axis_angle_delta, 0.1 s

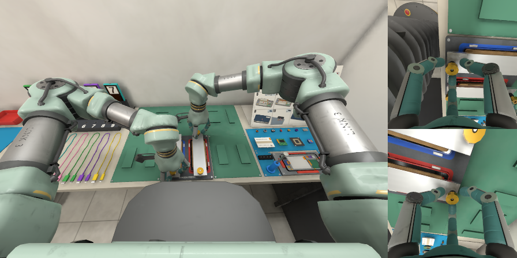R 505 -17 52, 0 0 -100, 97 -23 0, 34, tips 0 -25 147, 22 12 147, -22 13 147. L 312 79 51, 0 0 -100, 81 58 0, 35, tips 0 25 147, 22 -13 147, -22 -13 146. Base. Head 0 48. Camera 105 1 524, 67 0 -75, 0 -100 0

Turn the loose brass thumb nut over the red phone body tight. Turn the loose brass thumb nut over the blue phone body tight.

right position: 0.0 0.0 0.0; rotation: 0.00 0.00 1.00 36.5; gripper: 3.4; index: 0.0 0.0 0.0; middle: 0.0 0.0 0.0
left position: 0.0 0.0 0.0; rotation: -0.01 0.00 1.00 36.5; gripper: 3.4; thumb: 0.0 0.0 -0.1; index: 0.0 0.0 0.0; middle: 0.0 0.0 0.0
base: 0.0 0.0 0.0
